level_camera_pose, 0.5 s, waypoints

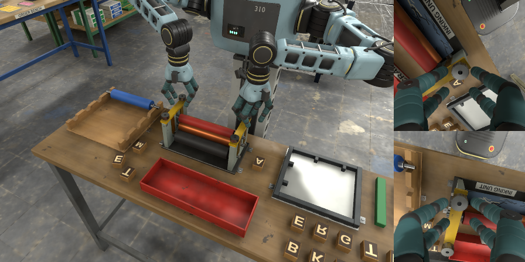R -59 507 715, 0 100 0, 97 0 -24, 32, tips 18 -24 131, 19 24 131, -19 24 131, -19 -24 131. L 159 506 614, 0 100 0, 87 0 48, 33, tips 19 24 131, 19 -25 131, -19 -24 131, -19 24 131. Base. Camera 1469, -1 67 74, 100 1 0
R485627429500600500597500476032t500500500i500500500m500500500r500500500 L540627403500600500587500548033t500500500i500500500m500500500r500500500 B500500500

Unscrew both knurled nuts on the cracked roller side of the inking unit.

R485627429500600500598500478008t500506500i500490501m500492500r500507500 L540627404500600500587500550020t500495500i500509500m500509500r500493500
